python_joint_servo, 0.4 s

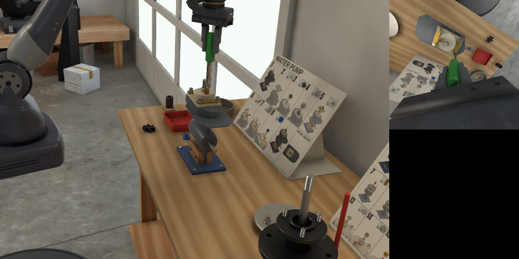R joints 14 42 45 0 93 135, 603 -135 351, -1 0 -100, -51 86 0, 25. Torso joints 501. Base. Camera -101 -1210 700, 47 77 -43, 86 -51 4
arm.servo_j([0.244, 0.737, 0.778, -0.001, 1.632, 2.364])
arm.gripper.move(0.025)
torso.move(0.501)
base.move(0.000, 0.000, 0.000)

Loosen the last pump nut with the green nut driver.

arm.servo_j([0.245, 0.737, 0.782, 0.000, 1.630, 2.362])
arm.gripper.move(0.000)
